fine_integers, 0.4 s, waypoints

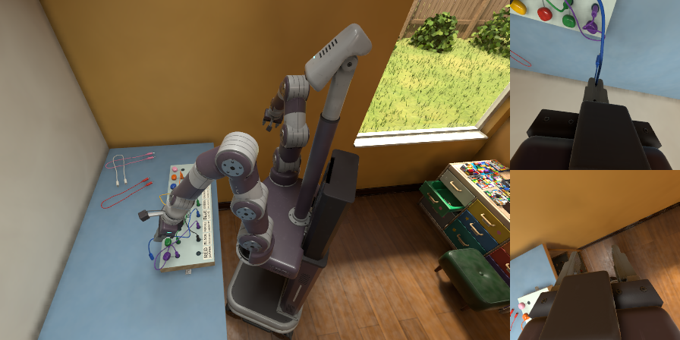R 234 -517 259, 26 -48 -84, -95 -28 -13, 60. L 383 285 241, 42 27 -87, -54 84 0, 3. Base. Camera -55 606 1043, 22 -68 -70, -94 -35 5
23418,-51686,25899,22117,-17277,7659,6030,38306,28536,24150,-7443,25316,1964,251,0,0,0

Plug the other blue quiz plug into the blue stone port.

23398,-51685,25914,22125,-17285,7658,6030,38599,28269,24773,-7409,25245,1960,5,3,-3,-3
